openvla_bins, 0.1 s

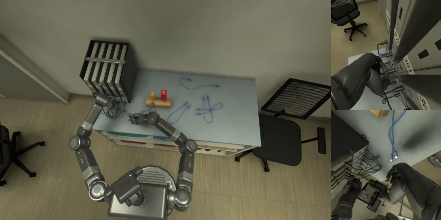R -269 39 1262, -99 -15 4, 0 27 96, 12, tips 18 28 106, 18 66 107, 6 43 74, -10 40 66, -21 39 59. L -428 -85 1335, 35 -10 93, 93 -11 -36, 0, tips 18 -37 105, 20 -52 107, 6 -45 62, -10 -42 56, -22 -42 51. Base. Camera 1354, 1 -36 -93

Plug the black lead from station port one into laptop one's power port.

128 128 128 128 128 128 31 128 128 128 128 128 128 128 128 128 128 128 128 128 128 128 128 127 128 128 128 128 0 128 128 128 128 128 128 128 128 128 128 128 128 128 128 128 128 128 128
